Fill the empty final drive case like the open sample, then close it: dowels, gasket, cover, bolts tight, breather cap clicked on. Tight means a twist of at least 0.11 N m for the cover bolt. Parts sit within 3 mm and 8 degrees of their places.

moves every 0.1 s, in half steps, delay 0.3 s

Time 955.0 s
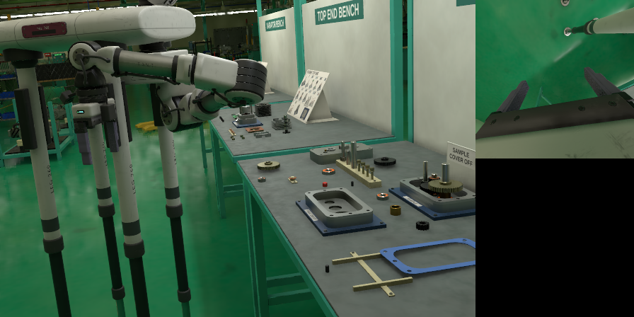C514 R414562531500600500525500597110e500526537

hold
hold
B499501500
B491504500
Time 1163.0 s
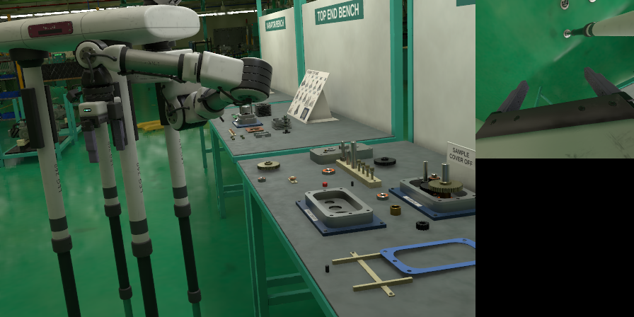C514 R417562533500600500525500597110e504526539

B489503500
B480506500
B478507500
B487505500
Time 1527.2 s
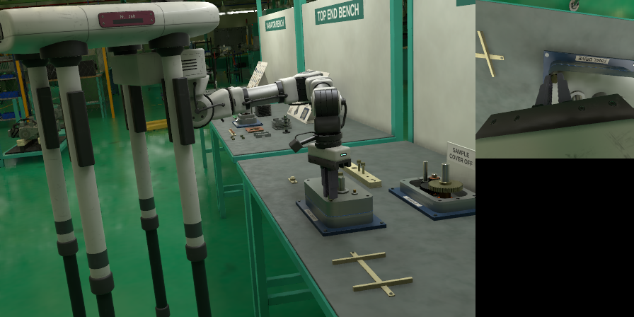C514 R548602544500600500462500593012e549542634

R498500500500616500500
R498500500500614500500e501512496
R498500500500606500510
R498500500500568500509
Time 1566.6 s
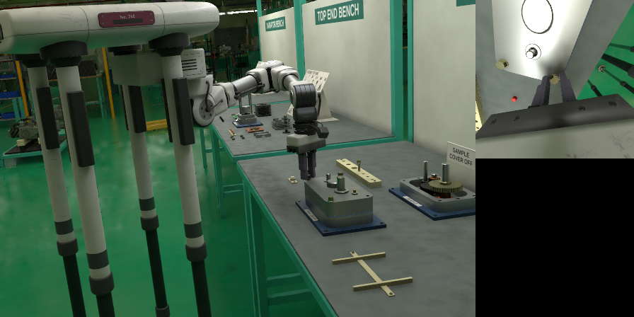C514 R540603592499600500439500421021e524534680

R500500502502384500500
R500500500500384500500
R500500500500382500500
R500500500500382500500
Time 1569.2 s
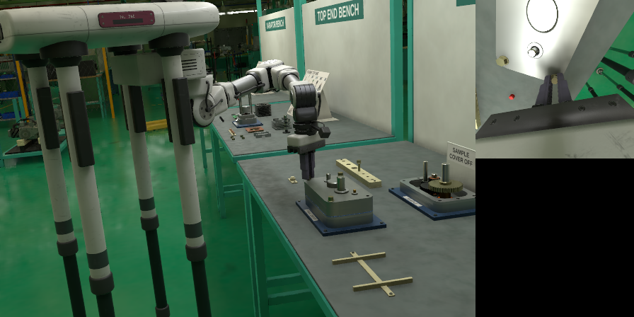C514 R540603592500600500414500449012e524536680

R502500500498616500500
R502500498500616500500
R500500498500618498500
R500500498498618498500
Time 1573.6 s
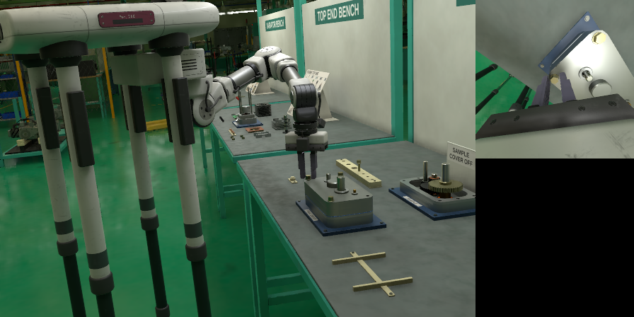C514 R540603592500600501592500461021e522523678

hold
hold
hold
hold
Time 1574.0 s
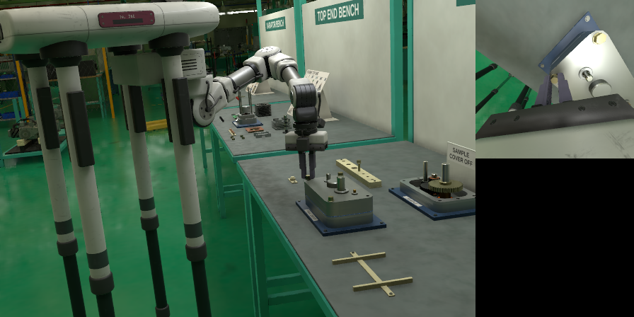C514 R540603592500600500592500461012e522523678

hold
R500500500500548500500e503518505
R500500500500598500500
R500500500500616500500
R500500500500616500500
R500500500498616500500
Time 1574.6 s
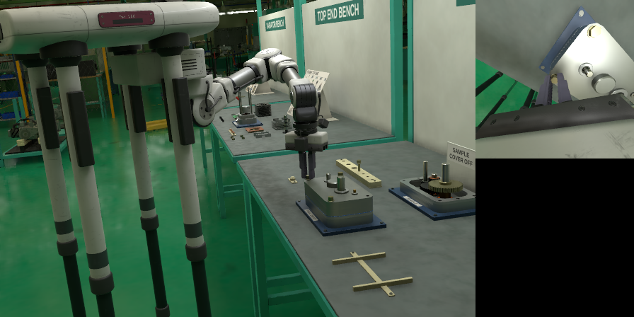C514 R540603592500600500580500440012e523525678

R500500500498616500500
R500500500500616500500e503526505
R500500500500616500500
R500500500500618500500
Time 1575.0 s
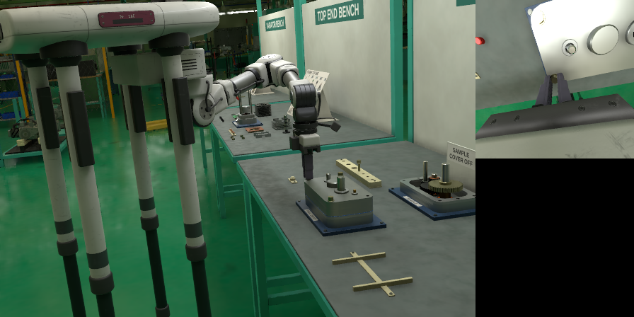C514 R540603592500600500495500400012e523531680

R500500500500618500500
R500500500500616500500
R500500500498616500500
R500500500498616500500
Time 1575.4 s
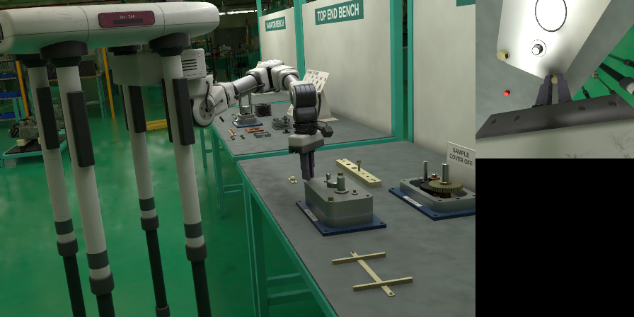C514 R540603592500600501420500440012e524535680

R500500500500616500500
R500500500500616500500e504522499
R500500500500618500500
R500500500500618500500
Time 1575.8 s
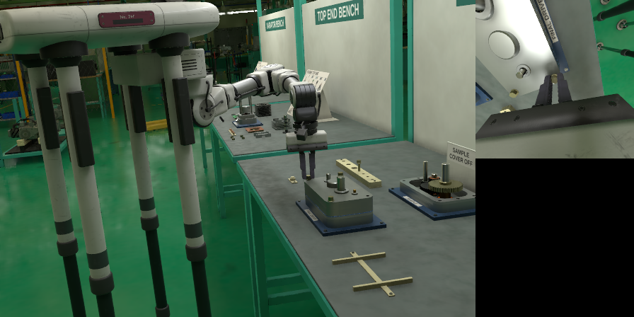C514 R540603592500600500401500511012e524538681

R500500500500616500500
R500500500500616500500
R500500500500616500500
R500500500498616500500e500520498
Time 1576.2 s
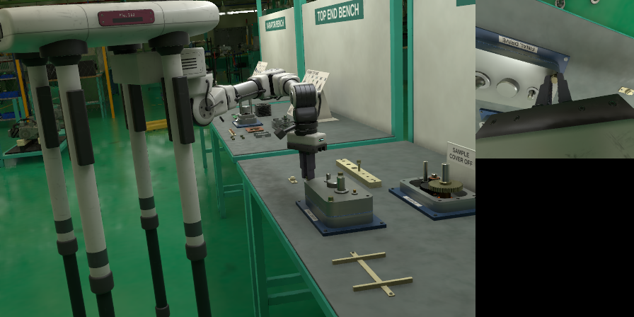C514 R540603592500600500445500584012e525541681

R500500498498618500500
R500500500500618500500
R500500500500608498510
R500500500500568498509
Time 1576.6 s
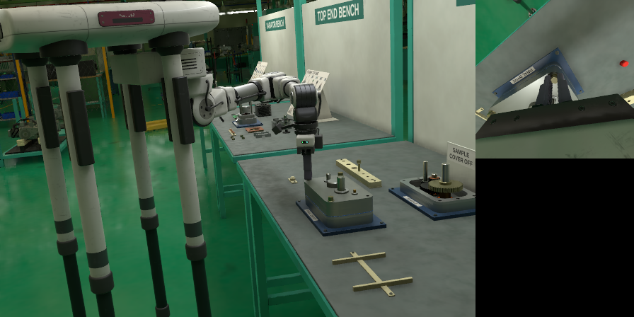C514 R540603592500600500539500592012e525545681

hold
R500500500500504500500
R500500500500492500500
R500500500500452500500
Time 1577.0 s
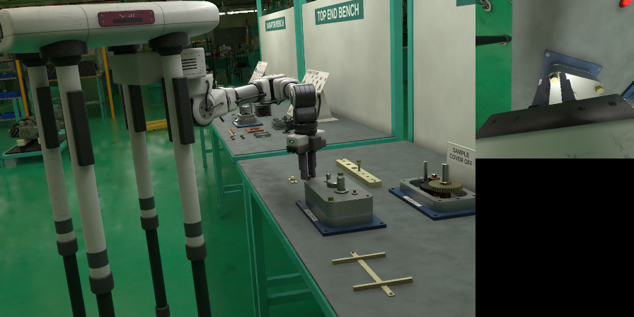C514 R540603592500600500580500560022e525546681

R500500500500408500500
R500500500500388502500
R500500500500384502500e498494502
R500500500500382500500
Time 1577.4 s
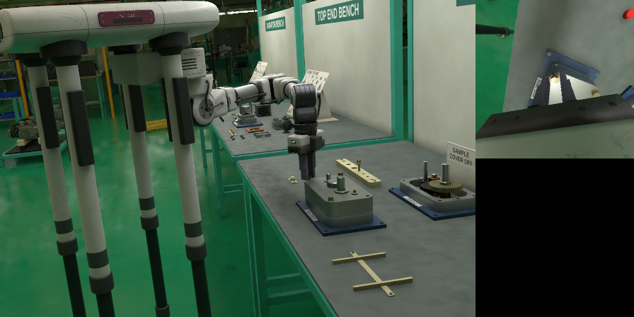C514 R540603592500600500554500584021e525545681

R500500500500382500500
R500500500500384500500e500492498
R500500500500384500500
R500500500500384500500
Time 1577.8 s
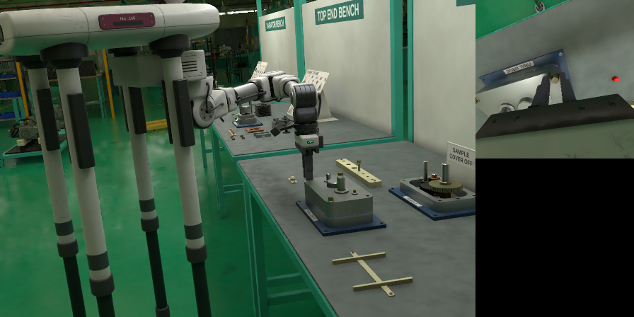C514 R540603592500600500481500598021e525543681

R500500500500384500500
R500500500500384500500
R500500500500384500500
R500500500500382500500
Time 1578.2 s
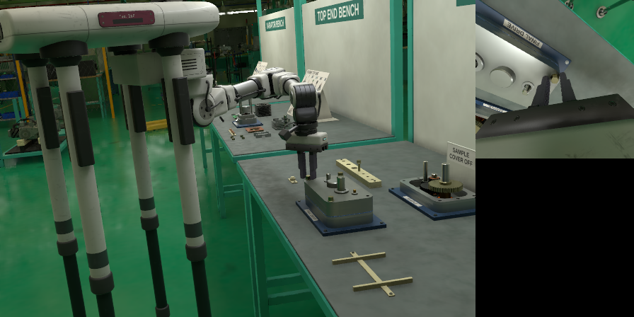C514 R540603592500600500413500549021e525541681

R500500500500382500500e498488502
R500500500500384500500
R500500500500384500500
R500500500500384500500
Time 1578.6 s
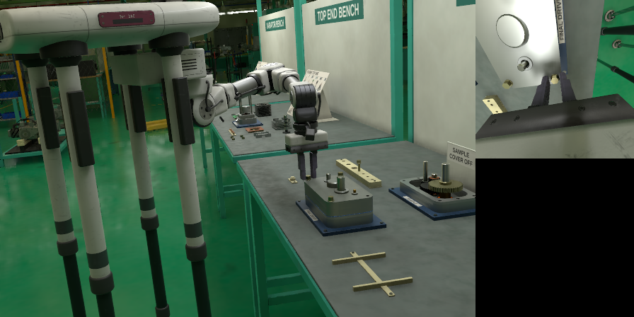C514 R540603592500600500407500464021e524537680

R500500500500384500500
R500500500500384500500
R500500500500384500500e498486500
R500500500500382500500
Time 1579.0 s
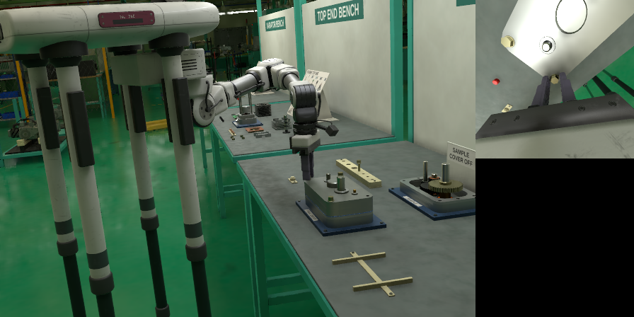C514 R540603592500600501467500406021e524533680

R500500500500382500500
R500500500500384500500
R500500500500392500479
R500500500500432500500
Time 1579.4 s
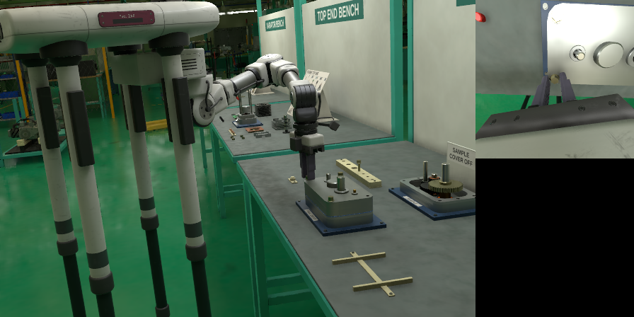C514 R540603592500600500552500414021e523529679

R500500500500476500500
hold
hold
hold
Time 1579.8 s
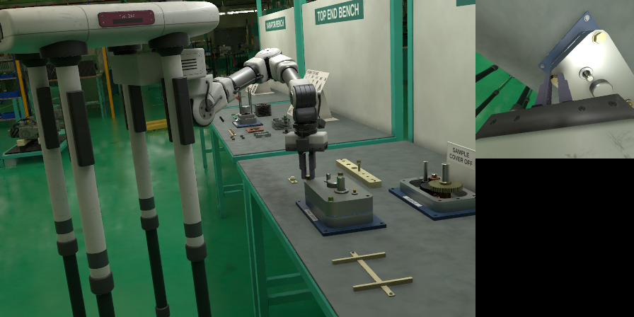C514 R540603592500600500592500461013e523525678

R500500500500548500500
R500500500500596500500
R500500500500616500500e503528509
R500500500500616500500
R500500500500616500500
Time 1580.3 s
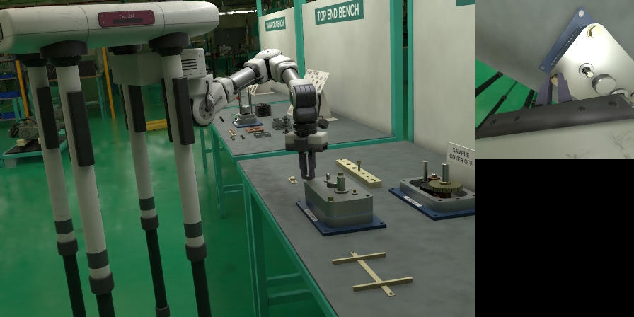C514 R540603592500600500580500440012e523525679

R500500500500616500500
R500500500500616500500
R500500500500616500500e503526505
R500500500500618500500
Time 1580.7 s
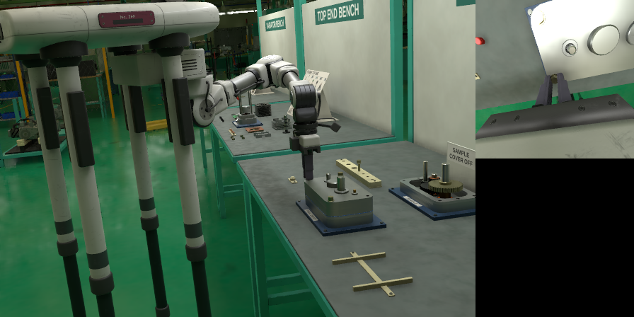C514 R540603592500600500495500400012e524531680

R500500500500618500500
R500500500500616500500
R500500500500616500500
R500500500500616500500
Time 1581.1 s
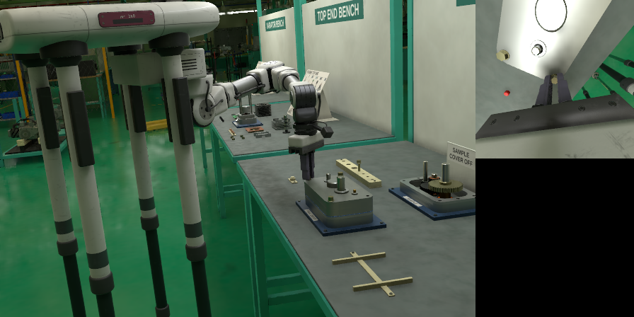C514 R540603592500600500420500440012e524536680

R500500500500616500500
R500500500500618500500e502522502
R500500500500618500500
R500500500500616500500
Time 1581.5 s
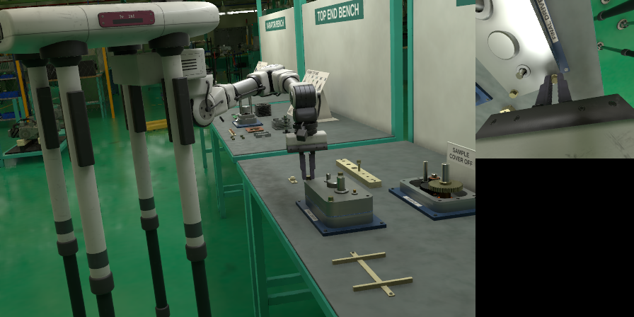C514 R540603592500600500401500511012e524538681

R500500500500616500500
R500500500500616500500
R500500500500616500500
R500500500500618500500
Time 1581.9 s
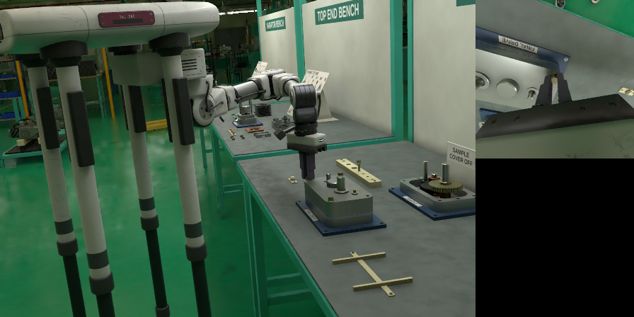C514 R540603592500600500454500589012e525542681

R500500500500618500500e502520498
R500500498500616500500
R500500498500608500510
R500500498500568500509
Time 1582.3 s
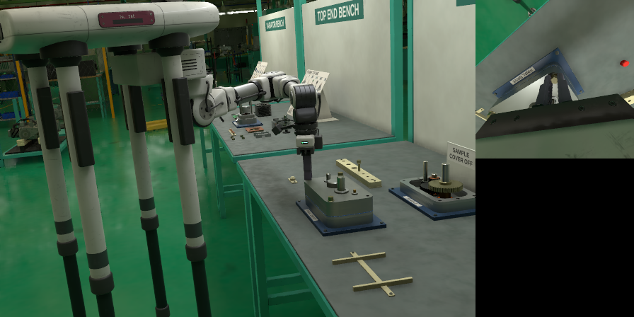C514 R540603592500600500539500592012e525545681

R500500498500526500500
hold
R500500500
hold
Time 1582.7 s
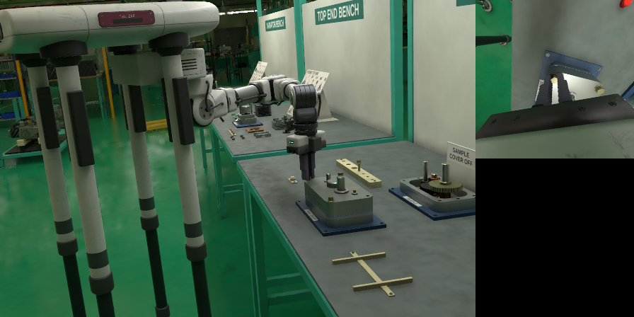C514 R540603592500600501580500560016e525546681

R500500500500490500500
R500500500500450500500
R500500500500408500500
R500500500500388500500
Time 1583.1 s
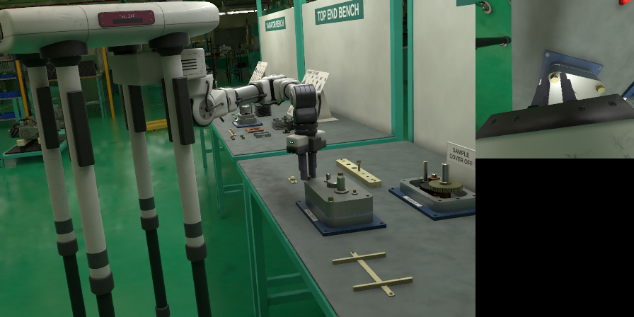C514 R540603592500600501580500561022e525546681

R500500500500384500500
R500500500500384500500
R500500500500384500500e500496500
R500500500500384500500
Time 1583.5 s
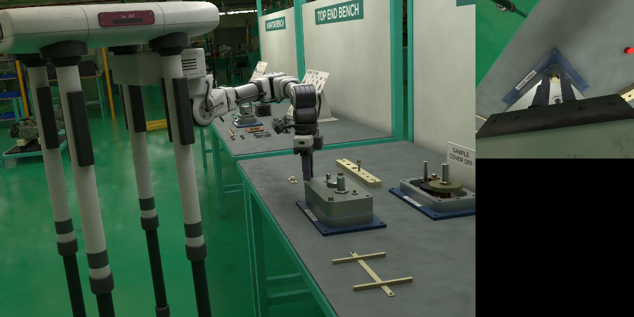C514 R540603592500600501514499599021e525544681

R500500500500382500500
R500500500500382500500
R500500500500384500500
R500500500498384500500
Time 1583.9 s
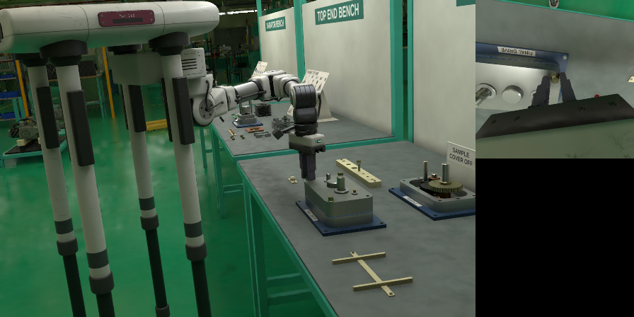C514 R540603592500600501433500574021e525542681

R500500500498384500500
R500500502500384500500
R500500500500384502500
R500500500500384502500
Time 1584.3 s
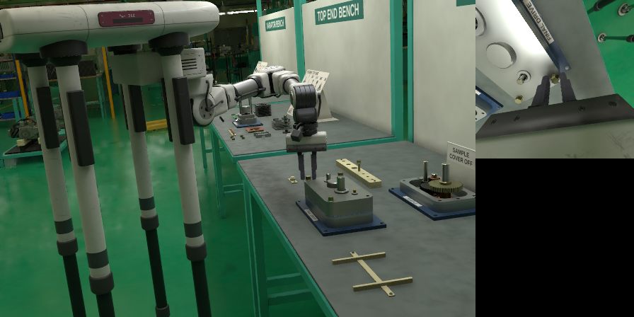C514 R540603592500600500400500496021e524538681

R500500500500382500500e498488498
R500500500500382500500
R500500500500384500500
R500500500502384500500
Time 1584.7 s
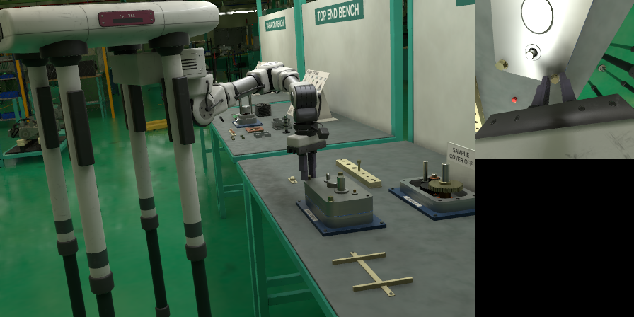C514 R540603592500600500430500428021e524536681

R500500500500384500500
R500500500500384500500
R500500500500384500500
R500498500500384500500e499486494
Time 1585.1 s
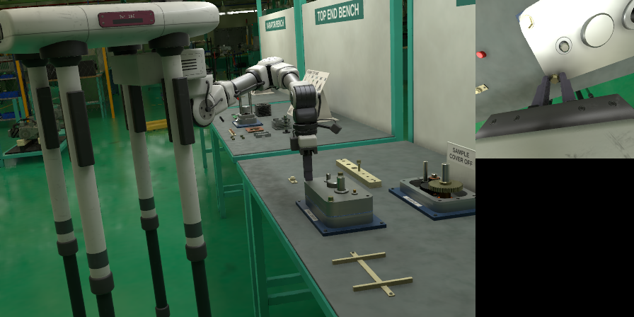C514 R540603592500600500510500401021e524532680

R500498500500390502479
R500500500500432502500
R500502500500476500500
R500500500
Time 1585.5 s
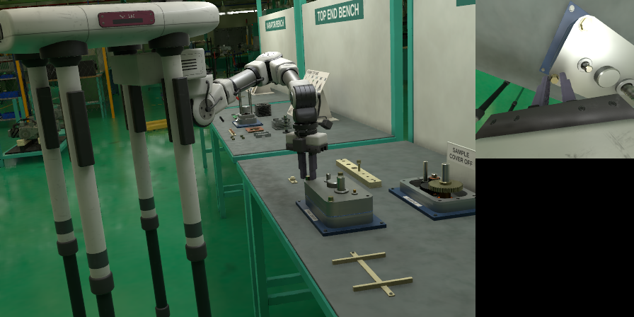C514 R540603592500600500582500443021e523528679

hold
hold
hold
hold
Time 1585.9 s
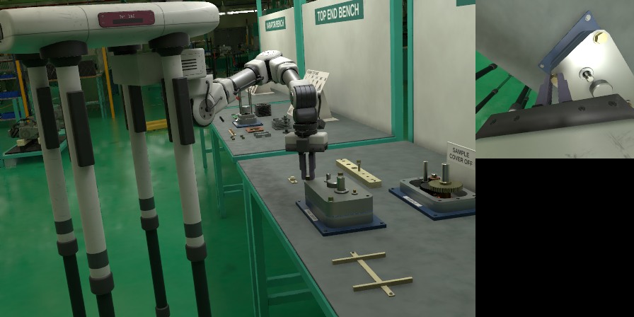C514 R540603592500600500592500461012e523526679

R502500500500548500500
R502500500500596500500
R502500500500616498500
R502500500500618498500
R502500500500618500500
R502500500498618500500e501526506
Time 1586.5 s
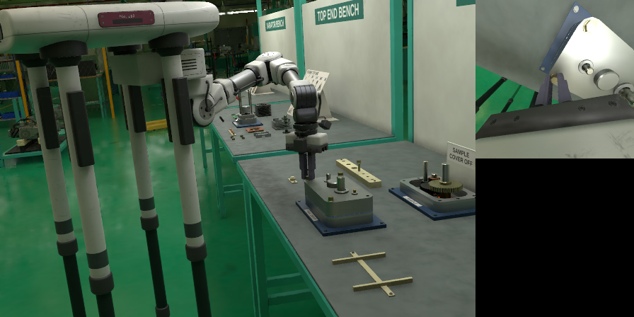C514 R540603592499600500573501432012e523528679

R502500500498618500500
R502500500498618498500
R502500498498618498500
R502500498500618500500
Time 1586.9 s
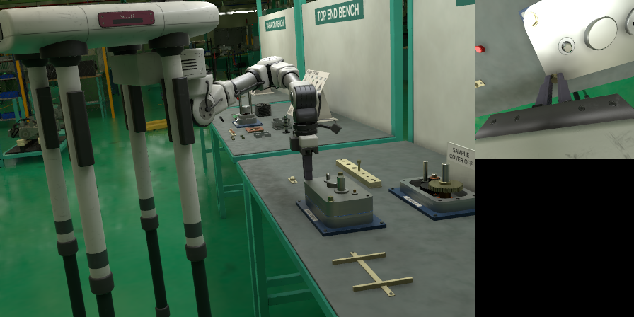C514 R540603592499600500495500400012e524532680

R502500498500618500500e504522501
R502500498498616500500
R500500498498618500500
R500500498498618500500
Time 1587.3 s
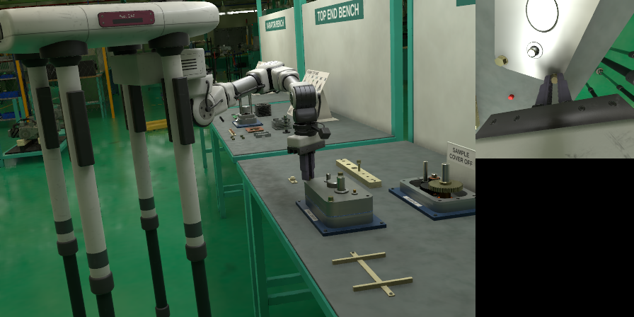C514 R540603592500600501414500449012e524537680

R500500498498618500500
R500500498498618500500
R500500498498616500500
R500500498500616500500e504518499
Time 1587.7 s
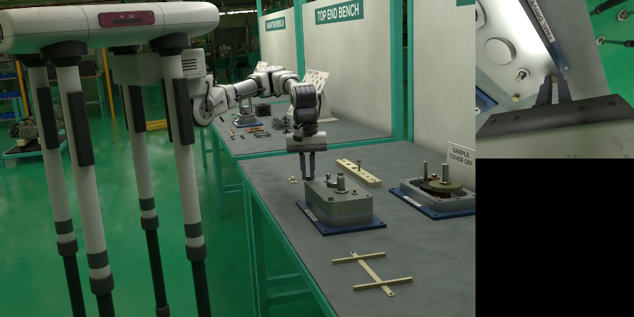C514 R540603592500600500405499533012e525540681

R500500498500616500500
R500500498498618500500
R500500500498618500500
R500500500498616500500
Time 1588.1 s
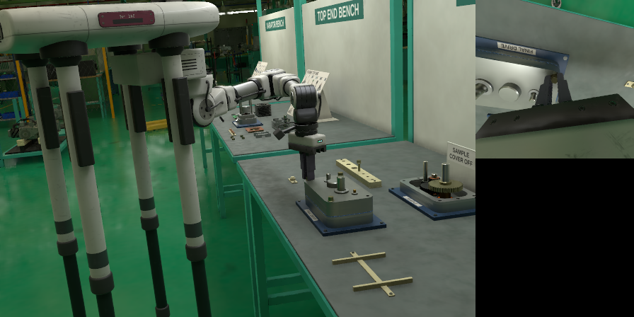C514 R540603592500600501464499593012e525543681

R500500500500616500500e500512502
R500500500500610498500
R500500500500570498500
R500500500500526500500
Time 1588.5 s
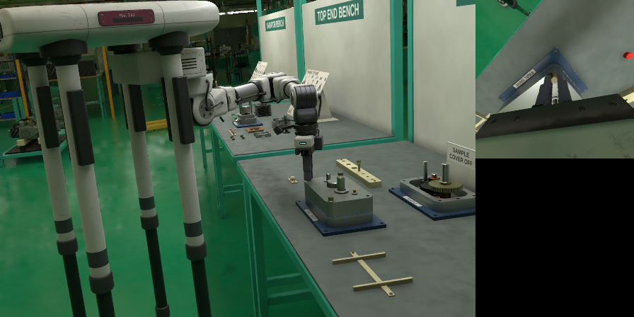C514 R540603592499600500548500588012e525545681

hold
hold
R500500500500500500510
R500500500500500500509
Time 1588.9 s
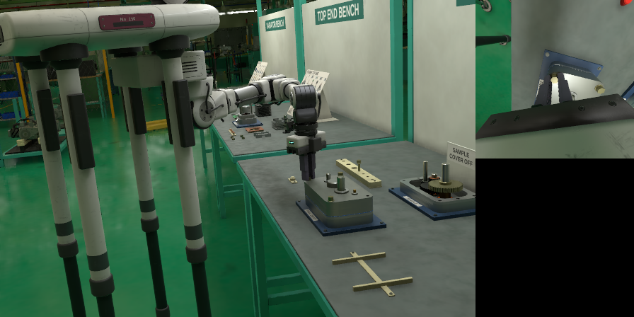C514 R540603592500600500579500561013e525546681

hold
hold
hold
hold
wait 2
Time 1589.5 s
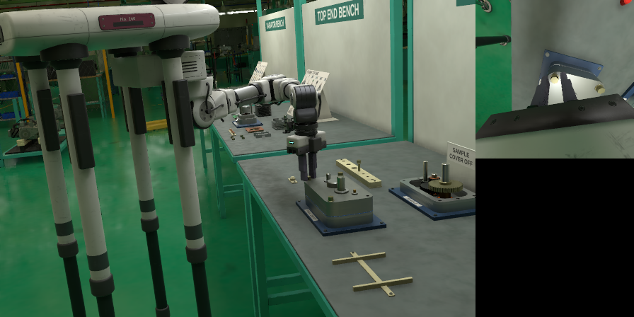C514 R540603592500600500580500561022e525546681

R502474502500498500500
R505448507500490500500
R519448522500458500500
R532462538500424500500
R538482547500406500500
R540498552500402500500
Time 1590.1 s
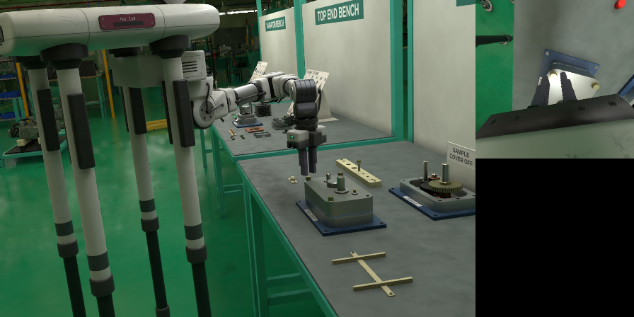C514 R541596593500600500575500566022e523542682

R542504552500402500500
R542506552500400500503
R542506550500400500500
R542506550500400500500
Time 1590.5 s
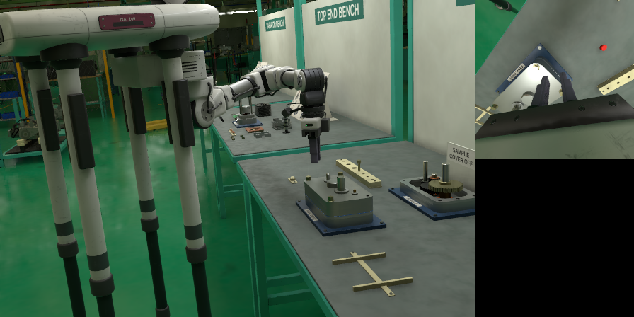C514 R549593604500600500515500599022e515538688

R542506552500400500500
R542504552500402500500
R540504552500402500500
R540504550500400500500
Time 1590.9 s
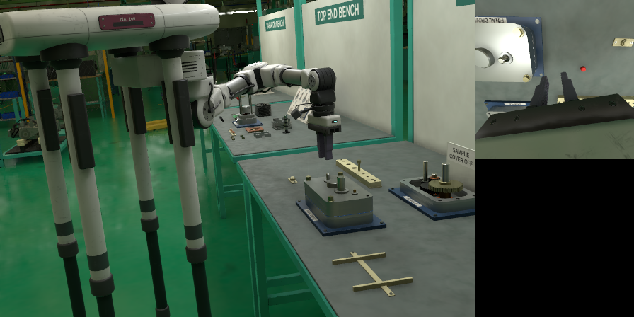C514 R557594613500600500451500587025e511535691

R542506550500400500500
R542506550502400500500
R542506552502400500500
R542504552500400500503
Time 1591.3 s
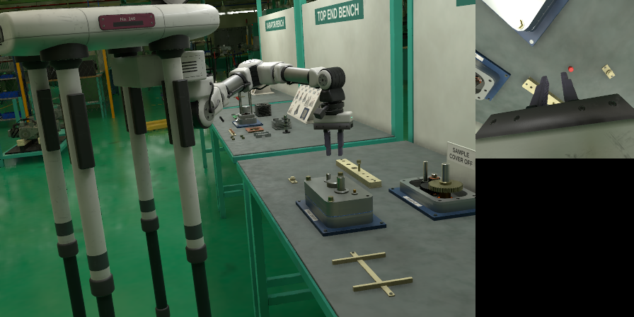C514 R566595625500600500405500531025e507533693

R540504552500400498500
R540504552500402498500
R542506550500402500500
R542506550500400500500
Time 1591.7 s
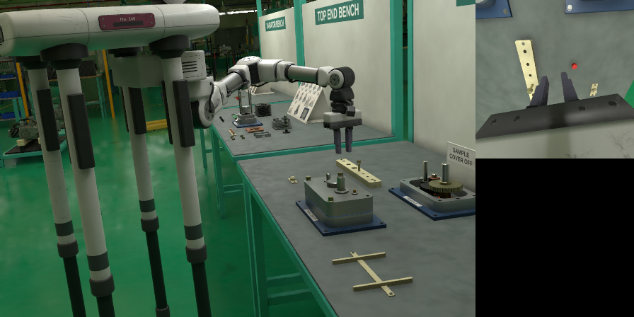C514 R575597636499600500410499457025e506530693

R540506550500402500500
R538508547502408498500
R528522535502432498500
R517532521500458500500
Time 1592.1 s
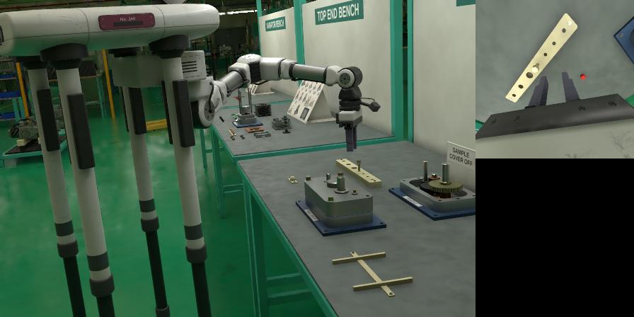C514 R584598647499600500463499407028e506529692

R506524509500480500500
R502510502
hold
hold
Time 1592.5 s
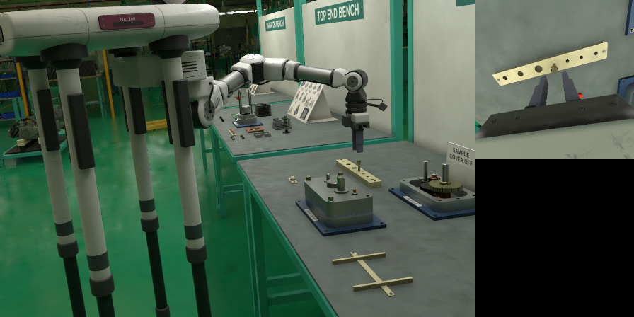C514 R590603655499600500516500401028e508530691

hold
hold
hold
R502514498
R503530496498502500500
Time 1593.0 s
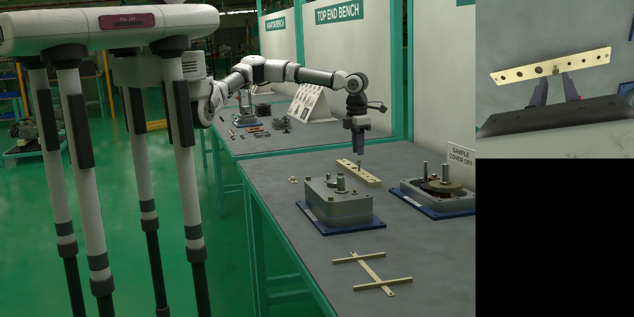C514 R590603655500600500517500401028e508530691

R501534496
R500530498
R500518500
hold
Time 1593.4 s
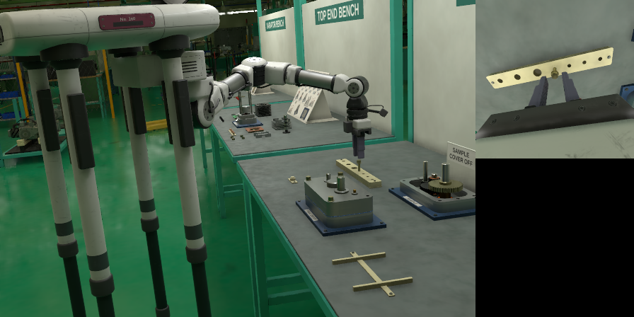C514 R590607655500600499516500401028e509532691

hold
R500500500500500500472
hold
hold
hold
